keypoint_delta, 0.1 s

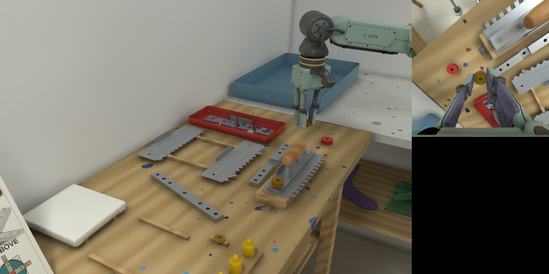R 269 452 1075, 0 100 1, -92 0 -40, 25. Base. Camera 1366, 0 43 90, 100 0 0

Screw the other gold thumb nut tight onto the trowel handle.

R497491468472500497527500502 B500500500
